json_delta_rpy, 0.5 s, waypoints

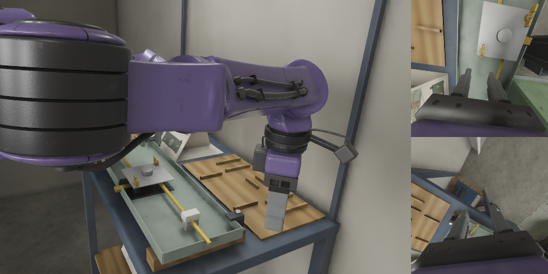R 438 -435 171, 0 0 -100, -71 -71 0, 49. L 396 55 127, 0 0 -100, -100 3 0, 38. Base. Camera 92 -778 483, 47 80 -36, 87 -49 5

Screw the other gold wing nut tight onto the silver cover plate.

{"right": {"position": {"x": -0.2, "y": 0.5, "z": 0.4}, "rotation": {"roll": -0.1, "pitch": 0.0, "yaw": 0.0}}, "left": {"position": {"x": -2.3, "y": 141.8, "z": 36.1}, "rotation": {"roll": -0.1, "pitch": 0.0, "yaw": 0.0}, "grip": 0.51}, "base": {"forward": -0.1, "left": 0.0, "turn_left": 0.0}}
